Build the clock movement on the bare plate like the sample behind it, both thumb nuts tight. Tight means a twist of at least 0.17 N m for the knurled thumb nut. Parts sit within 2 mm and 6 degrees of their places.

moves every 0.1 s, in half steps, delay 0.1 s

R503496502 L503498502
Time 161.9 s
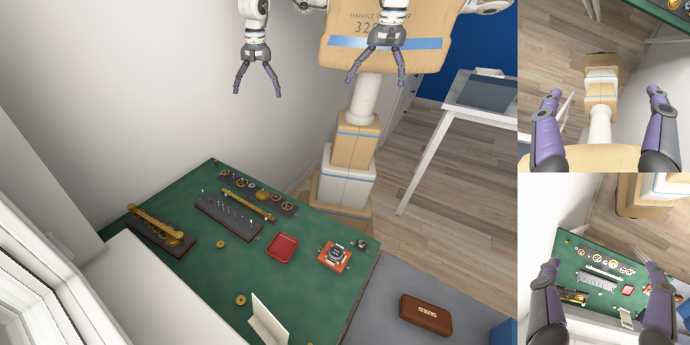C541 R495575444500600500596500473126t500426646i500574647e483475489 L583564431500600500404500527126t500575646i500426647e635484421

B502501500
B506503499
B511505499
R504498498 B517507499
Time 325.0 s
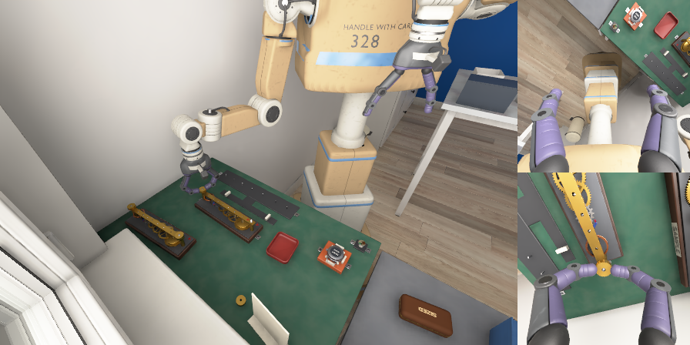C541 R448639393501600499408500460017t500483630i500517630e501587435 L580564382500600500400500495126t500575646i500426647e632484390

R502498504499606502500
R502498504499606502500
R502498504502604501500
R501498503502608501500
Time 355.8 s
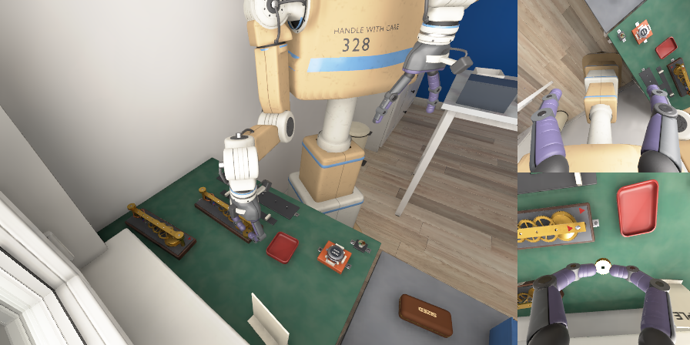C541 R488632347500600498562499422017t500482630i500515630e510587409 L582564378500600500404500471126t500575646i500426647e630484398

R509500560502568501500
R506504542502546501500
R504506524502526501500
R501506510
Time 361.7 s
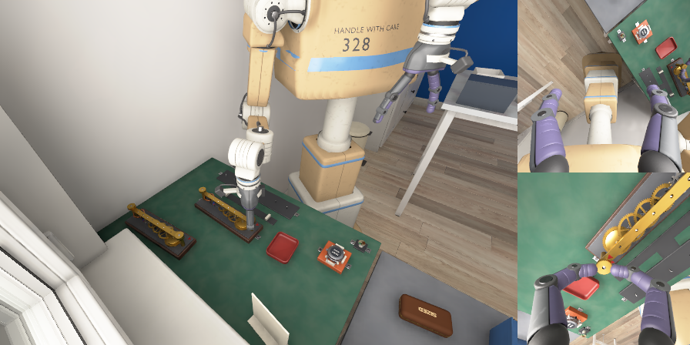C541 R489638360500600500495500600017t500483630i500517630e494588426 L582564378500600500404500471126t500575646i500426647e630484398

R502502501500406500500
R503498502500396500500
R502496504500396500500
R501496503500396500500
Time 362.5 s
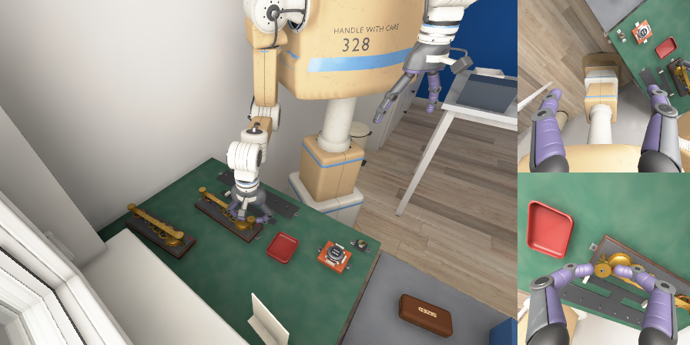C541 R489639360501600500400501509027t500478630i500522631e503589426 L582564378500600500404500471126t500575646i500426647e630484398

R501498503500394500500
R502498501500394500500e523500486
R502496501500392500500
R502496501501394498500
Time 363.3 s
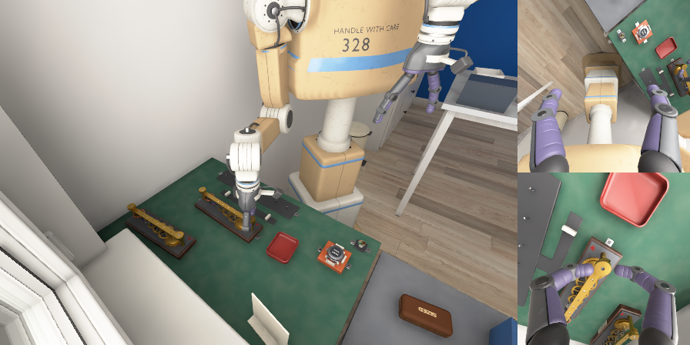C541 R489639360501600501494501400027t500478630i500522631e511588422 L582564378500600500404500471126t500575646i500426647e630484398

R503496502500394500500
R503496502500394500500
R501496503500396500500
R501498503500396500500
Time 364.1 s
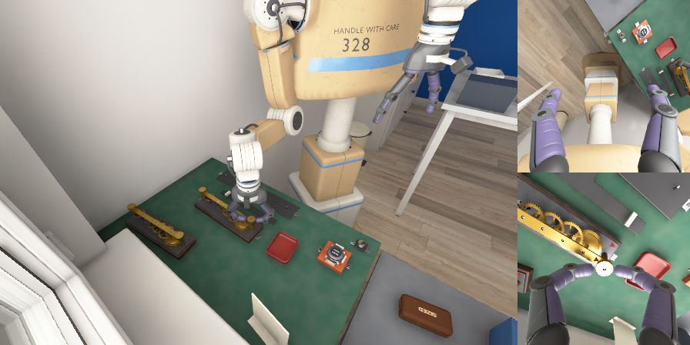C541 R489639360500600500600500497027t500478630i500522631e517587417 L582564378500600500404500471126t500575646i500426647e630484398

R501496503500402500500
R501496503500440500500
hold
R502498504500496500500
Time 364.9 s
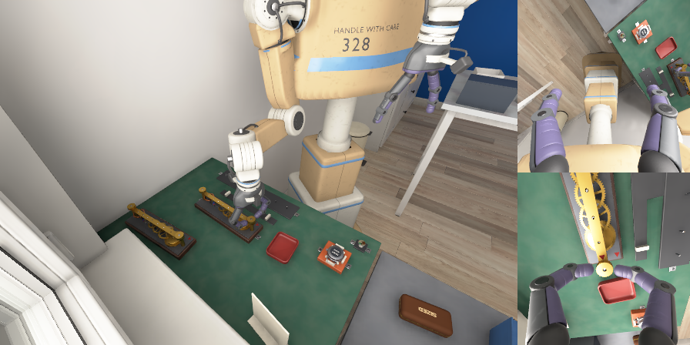C541 R489639360500600500579500561027t500478630i500522631e517587416 L582564378500600500404500471126t500575646i500426647e630484398

Ri500495500
R501496503500504500500t500499499i500498499
R501498503500522500500t500503497i500493496e486504510
R501496503500546500500t500507496i500488493
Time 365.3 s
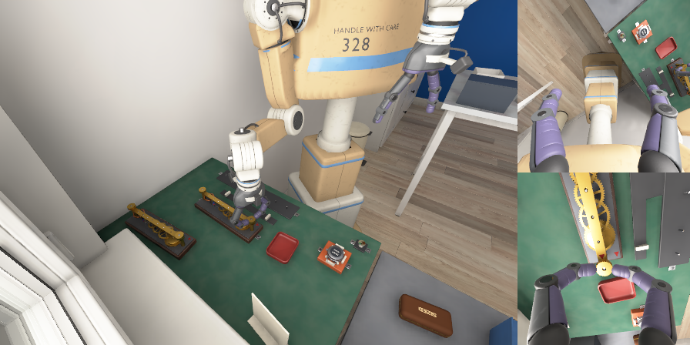C541 R489639360500600500579500561020t500482631i500519631e517587417 L582564378500600500404500471126t500575646i500426647e630484398

R501496503499574502500t500508496i500487493
R501496503499596502500t500508497i500487494
R501498503500604500500t500508496
R501498503500606500500i500487494
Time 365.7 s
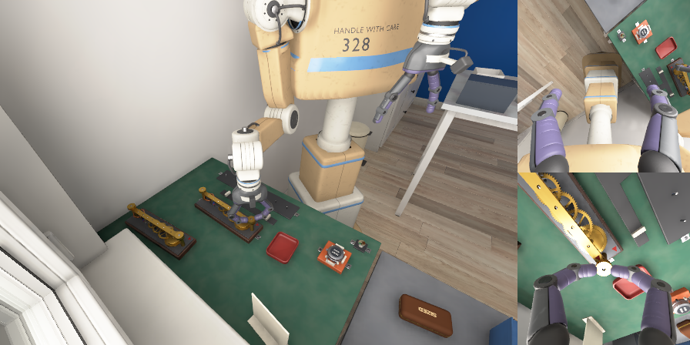C541 R489639360499600500599501513017t500483629i500517630e514588421 L582564378500600500404500471126t500575646i500426647e630484398

R501498503500606500500
R502498501500606500500
R502498501499606502500
R502498501499606502500
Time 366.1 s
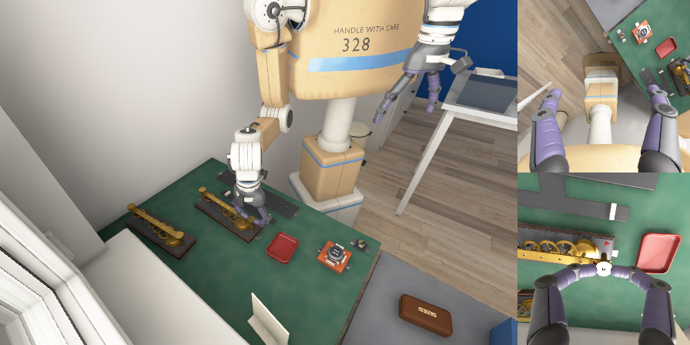C541 R489639360500600501578500438017t500483629i500517630e510588423 L582564378500600500404500471126t500575646i500426647e630484398

R501498503500606500500
R502498501500604500500
R502498501499604502500
R502498501499604502500
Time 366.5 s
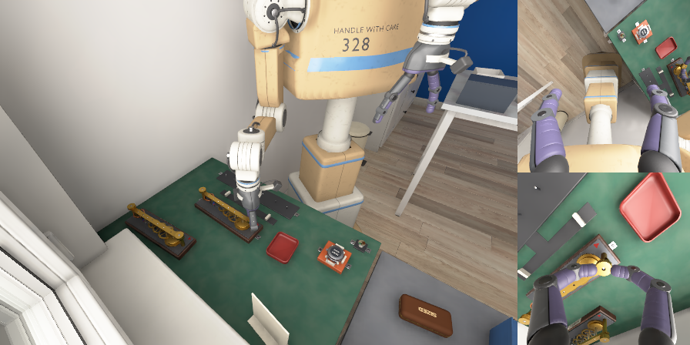C541 R489639360500600501510501400017t500483629i500517630e506589425 L582564378500600500404500471126t500575646i500426647e630484398

R502498501500606500500
R502498501500604500500
R502498501499606502500e490500501
R502498501499606502500
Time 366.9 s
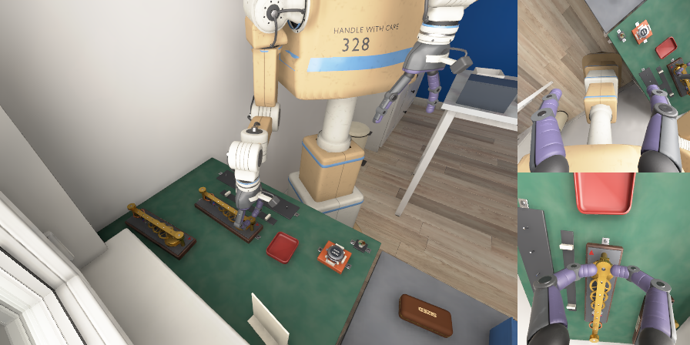C541 R489639360501600501436501423017t500483629i500517630e502589426 L582564378500600500404500471126t500575646i500426647e630484398

R502498501499606502500
R502498501499604502500
R500498500500604500500
R500498500500606500500
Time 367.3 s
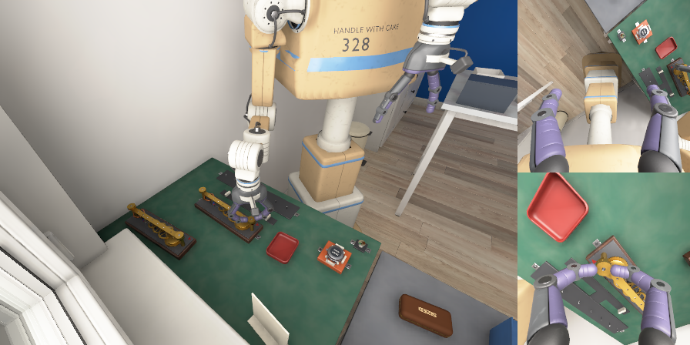C541 R490639360500600500400500492017t500483629i500517630e498589427 L582564378500600500404500471126t500575646i500426647e630484398

R500498500499606502500
R500498500501606503500
R500498500502606501500
R500498500500598500500
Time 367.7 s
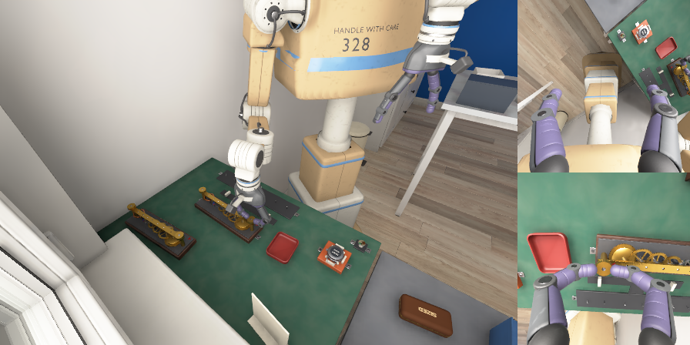C541 R490639360500600500425500566017t500483629i500517630e493588426 L582564378500600500404500471126t500575646i500426647e630484398

R499498502499560502500
hold
hold
hold
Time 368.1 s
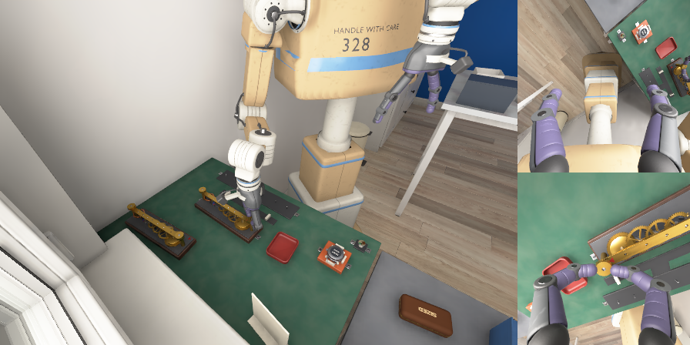C541 R490639360500600500463500593017t500483629i500517630e490588425 L582564378500600500404500471126t500575646i500426647e630484398

Rt500504498i500493497
R499498502500496500500t500501500i500499500
R497500501500484500500t500498500i500502500
R499500502500466500500t500496500i500504500
R501498503500436500500
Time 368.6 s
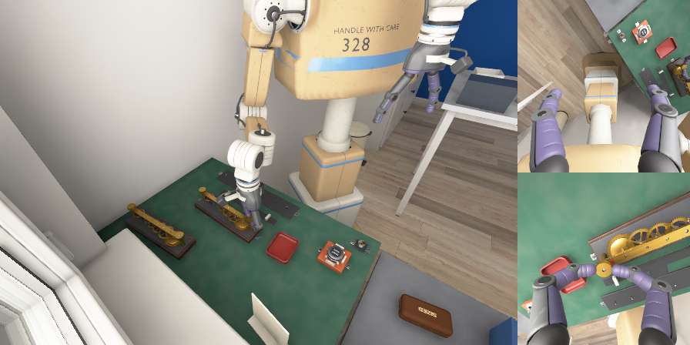C541 R489639360500600500456500590021t500481630i500519630e491588425 L582564378500600500404500471126t500575646i500426647e630484398

R502498501500410500500
R502496501500398500500
R502496504500396500500
R502496504500398500500
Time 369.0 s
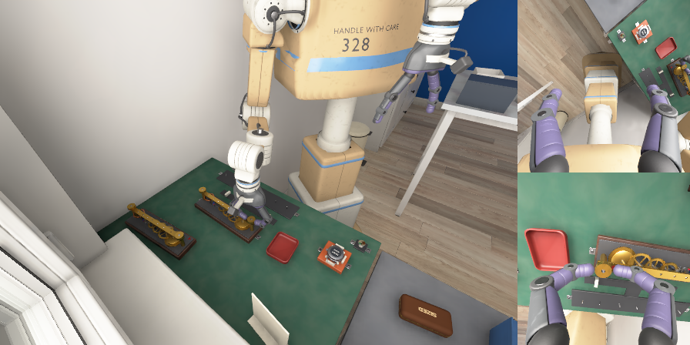C541 R489639360500600500410500543026t500479629i500521630e494588426 L582564378500600500404500471126t500575646i500426647e630484398

R501498503501396498500
R502498501499398497500
R502498501498396499500
R501496503500396500500
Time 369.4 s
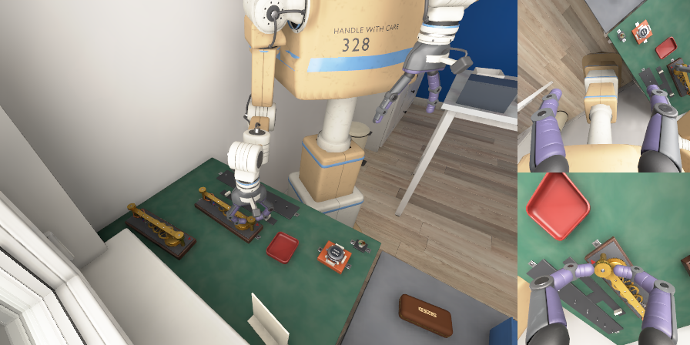C541 R489639360501600500406500467026t500479629i500521630e499589426 L582564378500600500404500471126t500575646i500426647e630484398

R501496503500396500500
R502496504500398500500
R501496503500398500500
R502498501501398498500
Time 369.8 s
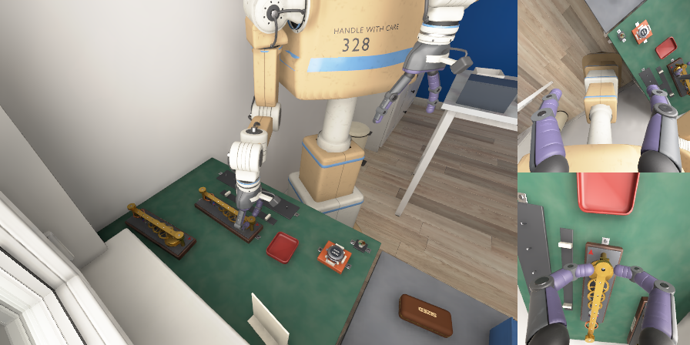C541 R489639360500600500457500410026t500479630i500521630e503589427 L582564378500600500404500471126t500575646i500426647e630484398

R502498501501400498500
R501496503500396500500
R501496503498396499500
R502498501499398497500
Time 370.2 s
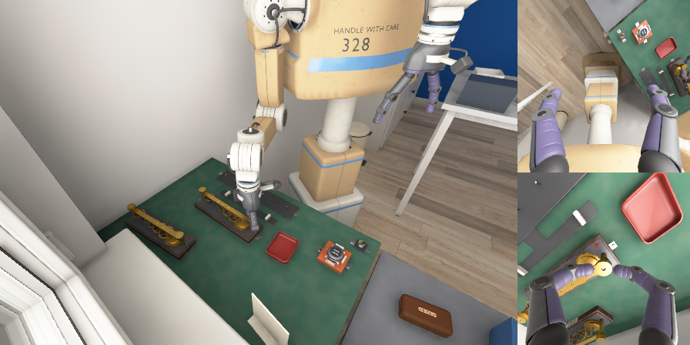C541 R489639360500600500533500405026t500479630i500521630e507589425 L582564378500600500404500471126t500575646i500426647e630484398

R503498502500398500500e521498482
R502496504500396500500
R501496503500398500500
R501496503500394500500
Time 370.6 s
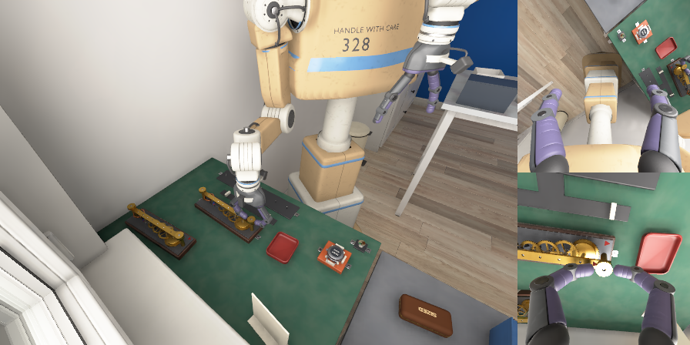C541 R489639360500600500590500455026t500479630i500521630e512588423 L582564378500600500404500471126t500575646i500426647e630484398

R501498503500398500500
R502498501500398500500
R501496503500402500500
R501496503500440500500
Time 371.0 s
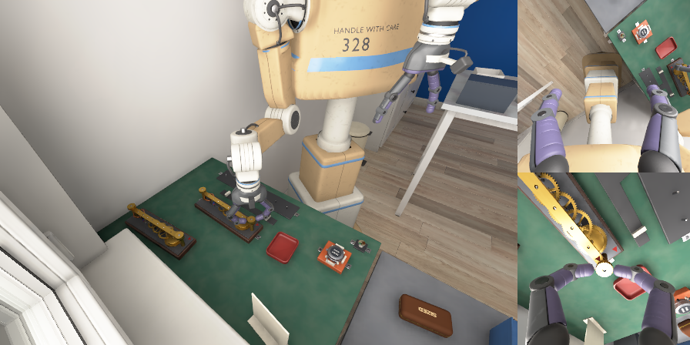C541 R489640360500600500595500531026t500479630i500521630e515588420 L582564378500600500404500471126t500575646i500426647e630484398

R501496503500480500500
hold
hold
R503496502t500506500i500495500
hold
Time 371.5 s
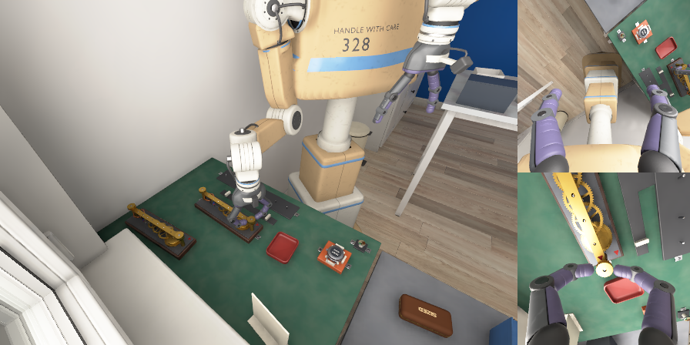C541 R489639360500600500588500547026t500479630i500521630e516587418 L582564378500600500404500471126t500575646i500426647e630484398

Ri500495500
R501496503500504500500t500500499i500498499
R501496503500522500500t500504498i500492496
R502496504500546500500t500507496i500487493
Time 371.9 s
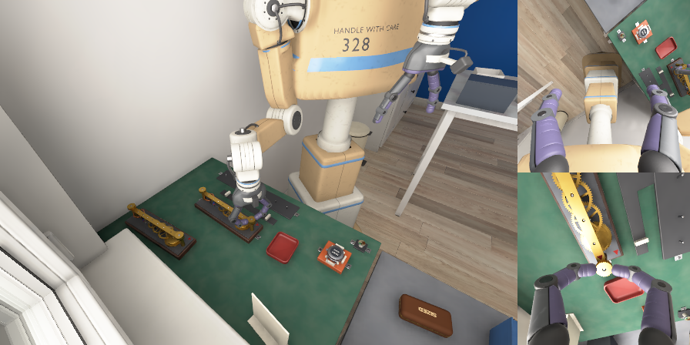C541 R489639360500600500589500546020t500482630i500518631e516587418 L582564378500600500404500471126t500575646i500426647e630484398

R501496503499574502500t500508496i500487493
R501498503499594502500t500509495i500487493
R501498503500604500500
R501498503500606500500
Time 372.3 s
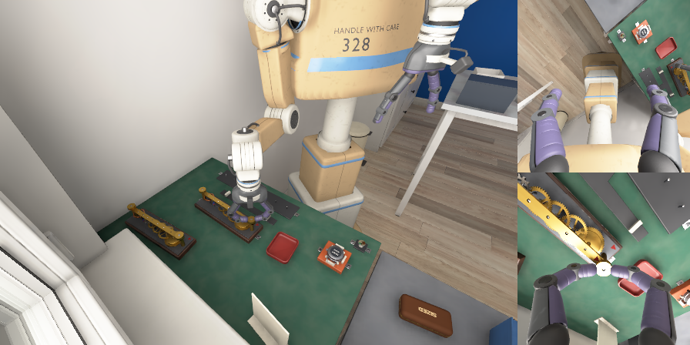C541 R490639360500600500600500497017t500483629i500517630e514588421 L582564378500600500404500471126t500575646i500426647e630484398

R501498503500606500500
R501498503499608502500
R502498501499606502500
R502498501500604500500
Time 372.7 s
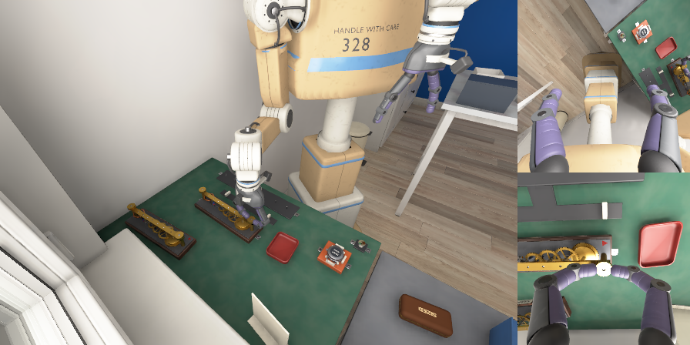C541 R489639360500600500567500426017t500483629i500517630e510588424 L582564378500600500404500471126t500575646i500426647e630484398

R502498501500606500500
R502498501500604500500
R502498501499604502500
R502498501499606502500
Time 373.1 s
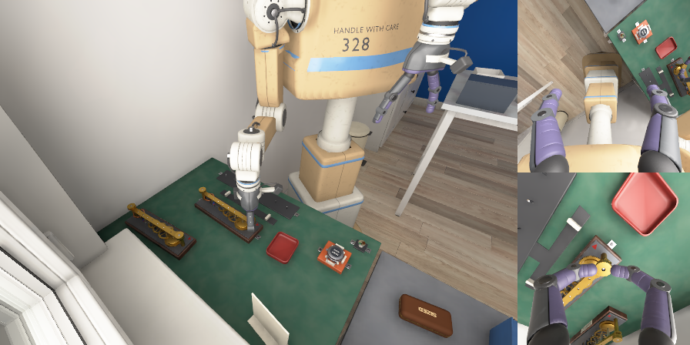C541 R489639360500600500494500400017t500483629i500517630e506589425 L582564378500600500404500471126t500575646i500426647e630484398

R502498501499606502500
R502498501500606500500
R502498501500606500500
R502498501499606502500
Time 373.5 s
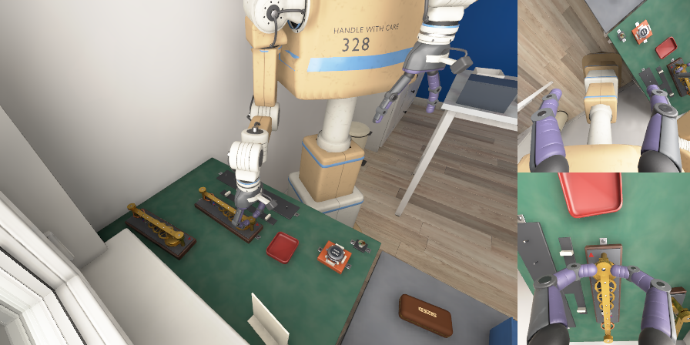C541 R489639360500600500424500435017t500483629i500517630e501589426 L582564378500600500404500471126t500575646i500426647e630484398

R502498501499606502500
R502498501499606502500
R502498501500604500500e486500496
R502498501500606500500
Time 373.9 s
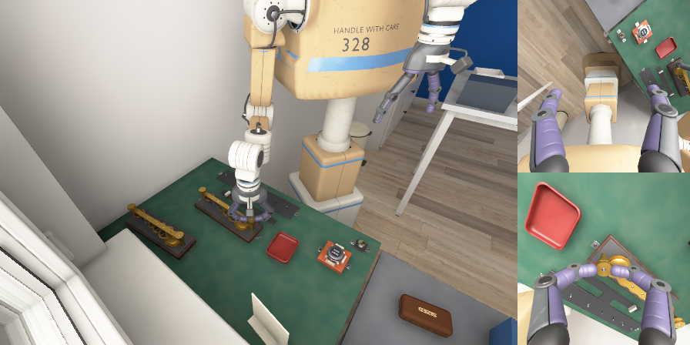C541 R490639360500600500400500508017t500483629i500517630e496588427 L582564378500600500404500471126t500575646i500426647e630484398

R502498501502604501500
R500498500501604503500
R499498502499606502500
R499498502499598502500
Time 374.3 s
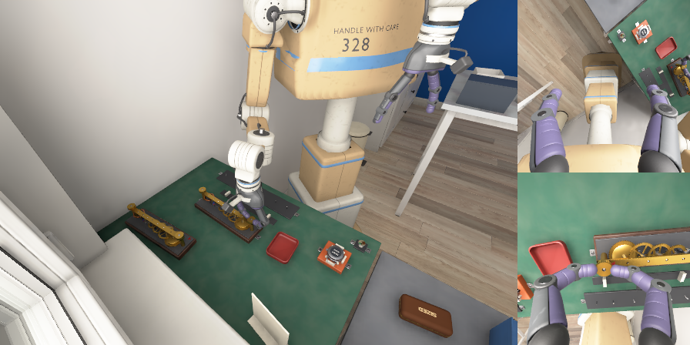C541 R490639360500600500430500571017t500483629i500517630e492588426 L582564378500600500404500471126t500575646i500426647e630484398

R501498503500562500500
R501498503500520500500
hold
hold
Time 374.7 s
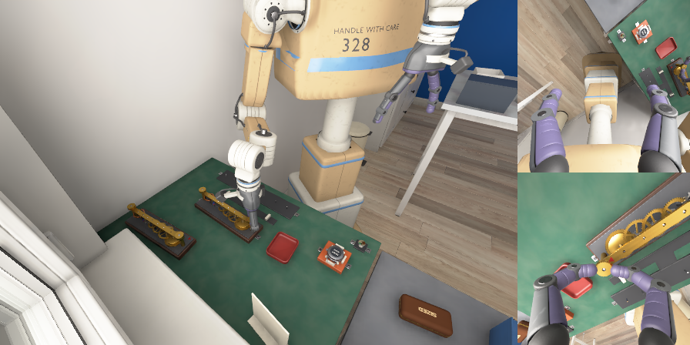C541 R490639360500600500479500598017t500483629i500517630e489588425 L582564378500600500404500471126t500575646i500426647e630484398

R499498502t500507497i500490496
R499498502500498500500t500502499i500496499
R499498502500484500500t500499500i500501500
R501498503500466500500t500497500i500503500
R501496503500436500500t500497500
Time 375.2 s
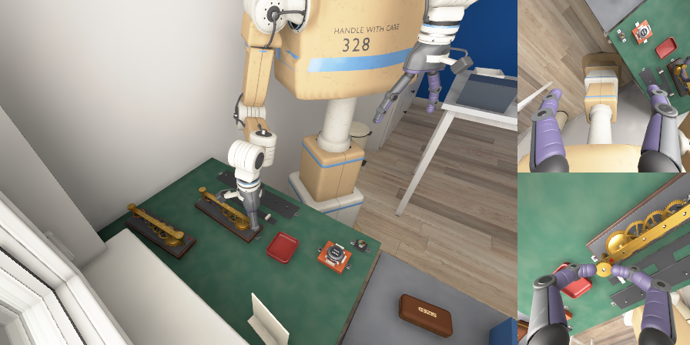C541 R489639360500600500474500597019t500482629i500518631e490588425 L582564378500600500404500471126t500575646i500426647e630484398

R501496503500408500500i500502500
R503498502500396500500
R503498502500394500500t500499500
R501496503499394497500
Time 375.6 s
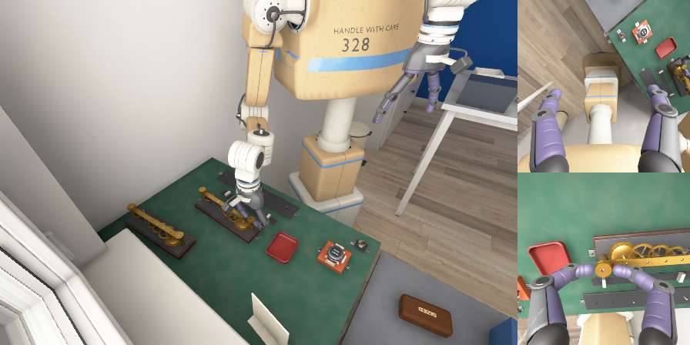C541 R489639360500600500429500571024t500479629i500520630e493588426 L582564378500600500404500471126t500575646i500426647e630484398

R501496503499394497500
R502498501500394500500
R502498501500394500500t500499501
R501496503498392499500i500501500
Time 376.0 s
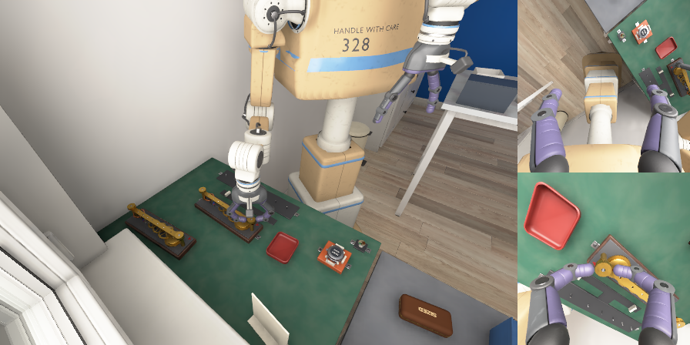C541 R489639360500600500401500489026t500479629i500521630e498589427 L582564378500600500404500471126t500575646i500426647e630484398

R502496504498394499500
R501496503500396500500e526500493
R501498503500396500500
R502498501501394498500
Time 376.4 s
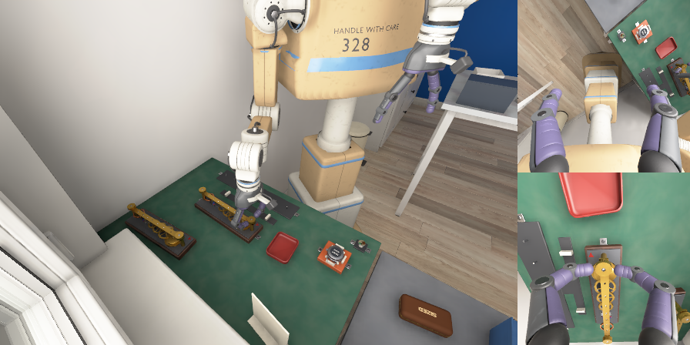C541 R489639360500600500439500420027t500478630i500522631e503589427 L582564378500600500404500471126t500575646i500426647e630484398

R502496501500394500500
R501496503500392500500
R501496503500392500500
R502498504501396498500
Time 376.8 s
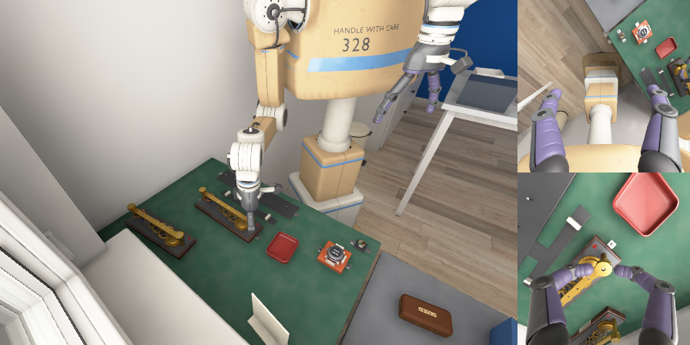C541 R489639360500600500516500401027t500478630i500522631e507589425 L582564378500600500404500471126t500575646i500426647e630484398

R501498503501394498500
R502496501500394500500
R501496503500392500500
R501496503500394500500
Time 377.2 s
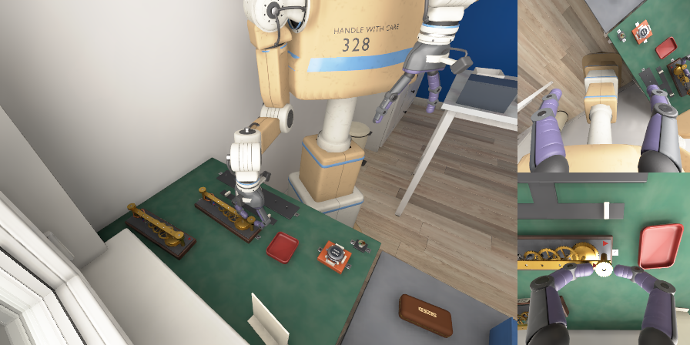C541 R489639360500600500582500443027t500478630i500522631e511588423 L582564378500600500404500471126t500575646i500426647e630484398

R502498501500394500500
R502496501500394500500
R501496503501400498500
R501496503500438500500
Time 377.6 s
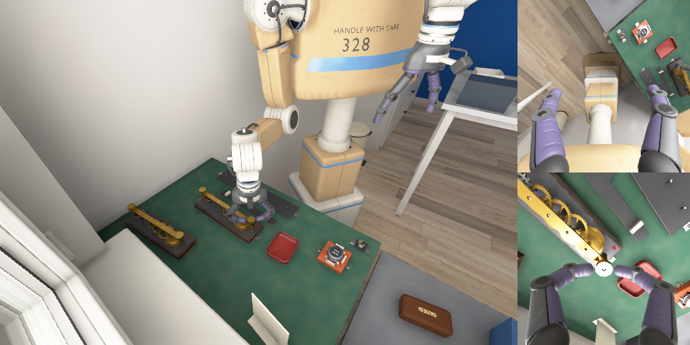C541 R489639360500600500598500519027t500478630i500522631e514588420 L582564378500600500404500471126t500575646i500426647e630484398

R502498504500478500500
hold
R501496503
Rt500506500i500495500
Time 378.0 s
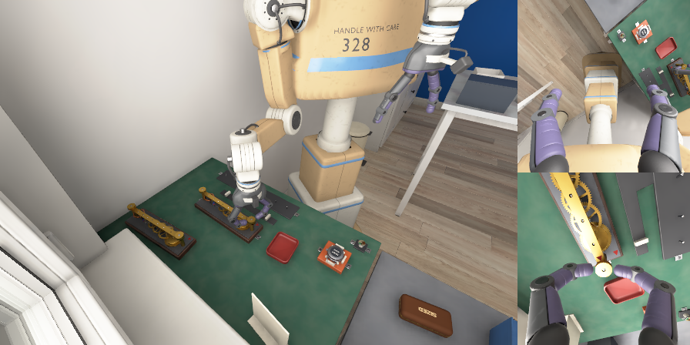C541 R489640360500600500589500546027t500478630i500522631e516588419 L582564378500600500404500471126t500575646i500426647e630484398

hold
R502496501i500495500
Rt500499499i500498499
Rt500503497i500492496
R501496503t500507495i500487493
Rt500508496i500487493
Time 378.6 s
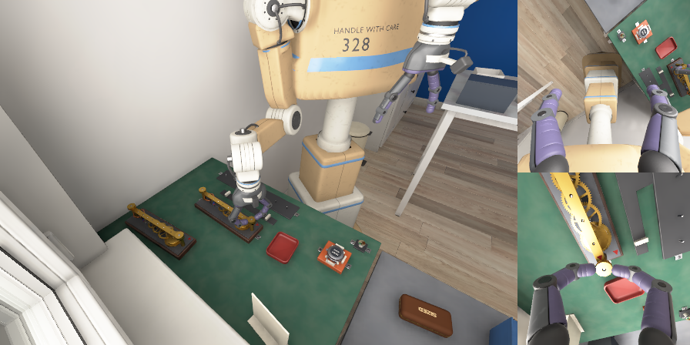C541 R490639360500600501589500546020t500482630i500518630e516588418 L582564378500600500404500471126t500575646i500426647e630484398

Rt500509496i500486493
R501496503500504500500
R501496503500522500500
R501496503500546500500
R501496503499574502500
